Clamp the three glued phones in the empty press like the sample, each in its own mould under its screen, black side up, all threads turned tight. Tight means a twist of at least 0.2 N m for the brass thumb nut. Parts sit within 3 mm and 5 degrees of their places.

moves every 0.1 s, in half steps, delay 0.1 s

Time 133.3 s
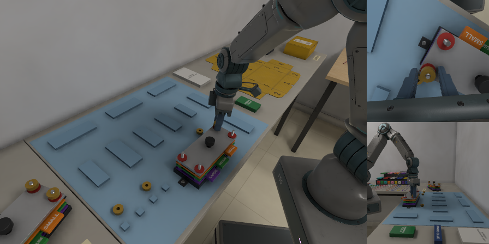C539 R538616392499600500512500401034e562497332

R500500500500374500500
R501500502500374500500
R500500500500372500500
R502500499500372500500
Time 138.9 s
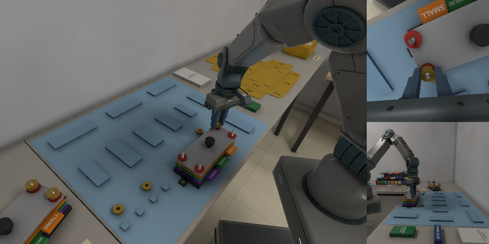C539 R537616392499600500417499445023e551506321

R501500502500510500500
R501502502500548500500
R501502502500582500500e451550461
R501500502500568500500
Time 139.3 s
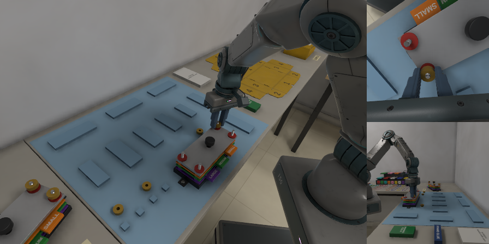C539 R537616392499600500405499470023e547510318

R500500500502532499500
hold
hold
R500502500499504498513
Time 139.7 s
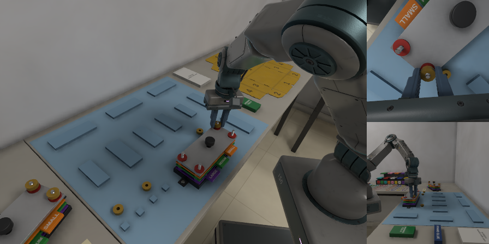C539 R537616392499600500402499482024e545513316

hold
hold
hold
R501494502e498504494
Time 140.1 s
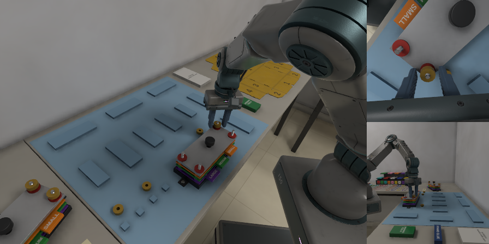C539 R537616392500600500401500483037e544513316

R501476502500494500500e500506484
R498458501500486500500e503504476
R496458501500468500500e512492487
R494472505500448500500e520478504
